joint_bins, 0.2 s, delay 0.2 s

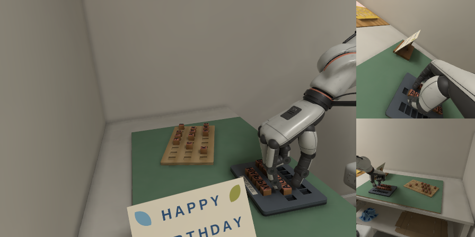R joints -1 -16 136 -19 25 14, 519 17 60, 3 3 -100, 99 -15 3, 15, tips 22 38 177, 22 86 178, 9 64 90, -14 60 80, -31 59 73. Torso joints 410. Base. Camera 890 456 431, -25 -91 -34, -95 30 -9

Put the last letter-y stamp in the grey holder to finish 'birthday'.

145 132 119 145 132 101 46 128 129 128 128 128 128 128 126 131 128 128 128 129 126 130 128 128 128 128
